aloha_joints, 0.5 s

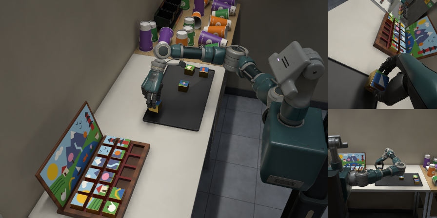R joints 82 59 -75 81 117 -79 -62, 559 -253 98, 1 1 -100, 14 99 1, 42, tips 15 18 124, 24 75 125, 6 75 125, -10 40 63, -21 39 57. Torso joints 632. Base. Camera 236 817 1032, 19 -73 -66, -97 -26 0
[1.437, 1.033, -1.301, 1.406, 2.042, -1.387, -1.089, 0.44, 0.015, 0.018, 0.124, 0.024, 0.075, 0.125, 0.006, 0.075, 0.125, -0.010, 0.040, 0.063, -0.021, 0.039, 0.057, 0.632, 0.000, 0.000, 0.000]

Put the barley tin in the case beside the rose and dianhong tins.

[1.547, 0.928, -1.418, 1.819, 1.549, -1.008, -0.005, 0.28, 0.016, 0.031, 0.122, 0.024, 0.068, 0.124, 0.006, 0.069, 0.123, -0.010, 0.041, 0.058, -0.021, 0.040, 0.054, 0.633, 0.000, 0.000, 0.000]
